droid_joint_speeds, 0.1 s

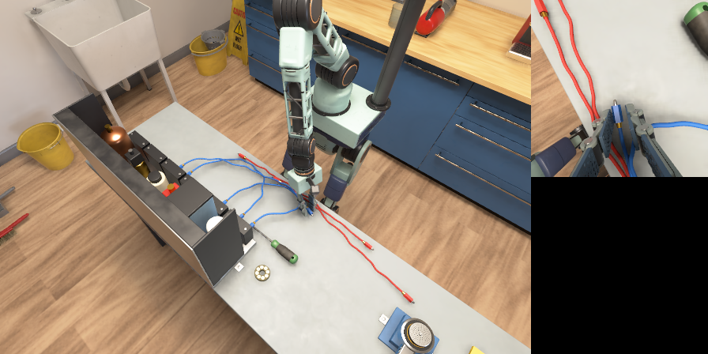R joints 5 34 24 138 -3 2 -57, 349 160 24, 7 25 -97, 96 -27 0, 23. Torso joints 430. Base. Camera 831 409 976, -42 -39 -82, -66 75 -2

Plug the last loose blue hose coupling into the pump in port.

[0.05, -0.01, 0.03, 0.03, -0.02, -0.02, -0.02, 0.83, 0.000, 0.000, 0.000, 0.00]
